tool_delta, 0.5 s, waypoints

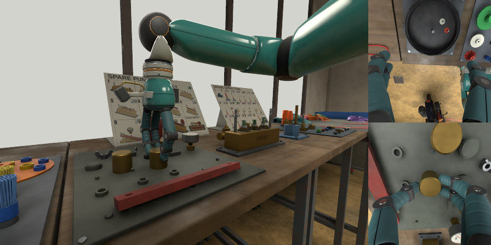R -54 94 329, -1 100 2, -57 -2 82, 30, tips 0 -24 145, 12 23 146, -12 23 146. L -577 -64 -107, 0 100 0, 82 0 57, 126, tips 0 75 145, 12 -74 147, -12 -74 147. Base. Head -34 6. Camera 128, 0 10 99, 100 0 0

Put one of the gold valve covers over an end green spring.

R496501463500500500485t500509497i500492498m500493498 L500500500 B500500500
